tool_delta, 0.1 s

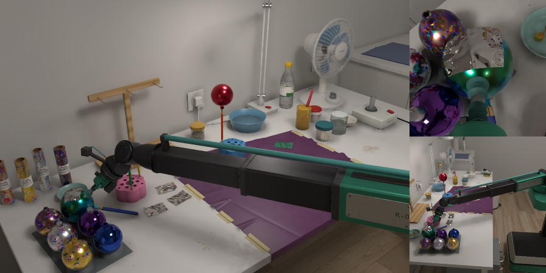R -370 732 1029, -72 69 -7, -10 0 99, 40. Camera 823, -1 47 88, 100 3 0

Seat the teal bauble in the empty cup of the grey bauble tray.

R500500499500500500500
